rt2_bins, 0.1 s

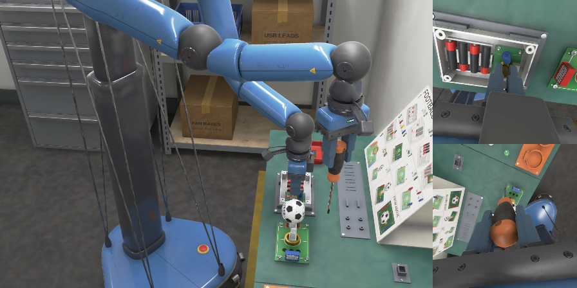R 714 -20 386, 0 0 -100, -36 -93 0, 33. L 501 153 54, 0 0 -100, 57 -82 0, 10. Base. Camera 1123 -776 1045, -57 56 -60, 72 70 -3

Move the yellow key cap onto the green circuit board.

0 128 128 128 128 128 128 255 128 128 126 128 128 128 236 128 128 128
